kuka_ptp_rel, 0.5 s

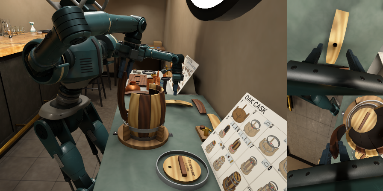R joints 121 23 -95 106 -54 103 -60, 329 -82 307, -16 -22 -96, 58 77 -27, 20. L joints 63 71 -66 98 82 -90 42, 438 409 98, 0 0 -100, -30 95 0, 66. Torso joints 380. Base. Camera 705 -790 531, -35 87 -36, 92 38 4

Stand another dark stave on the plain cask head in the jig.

R: PTP_REL {A1 -4.17, A2 -2.61, A3 -2.00, A4 -2.06, A5 -4.36, A6 -2.98, A7 -0.78}
R: GRIP(1.4)
L: PTP_REL {A1 -3.10, A2 -1.86, A3 -1.17, A4 -3.53, A5 -2.08, A6 4.21, A7 -1.57}
